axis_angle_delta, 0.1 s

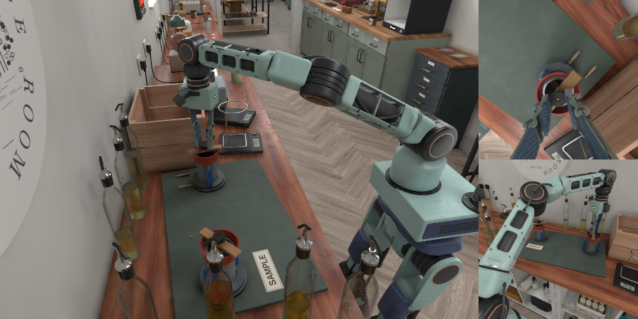R 623 -195 172, 0 0 -100, 88 -48 0, 26. Base. Camera 629 699 691, -10 -83 -56, -99 15 -3

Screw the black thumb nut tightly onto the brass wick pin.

position: 0.1 0.1 -0.2; rotation: 0.02 0.03 -1.00 1.1; gripper: 0.0
base: 0.0 0.0 0.0
